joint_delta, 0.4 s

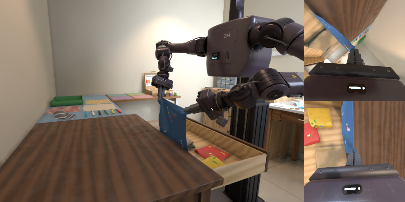R joints 98 60 -110 129 -50 -11 -120, 425 -112 303, 28 37 -89, 95 0 30, 2. L joints -18 54 0 119 -44 13 164, 423 141 298, 40 -84 -37, 68 0 73, 2. Torso joints 742. Base. Camera 810 696 451, -38 -91 -17, -92 38 0

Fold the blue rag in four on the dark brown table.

R473437505378515543464498 L687467382368430504524498 B500500500
